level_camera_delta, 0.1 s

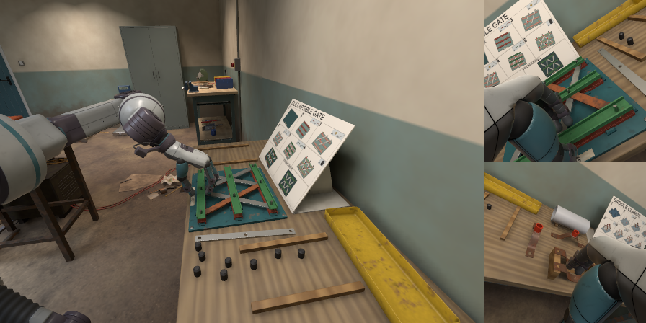R -190 252 57, 0 100 0, 99 0 -17, 119, tips 21 -14 152, 30 130 154, 6 130 155. L -146 382 591, 6 100 1, -98 7 -17, 30, tips 22 -32 153, 33 -82 155, 9 -82 154. Camera 424, -1 43 90, 100 2 0

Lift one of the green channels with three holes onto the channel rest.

R500500500 L501506500500500500492t500495500i500505500m500505500
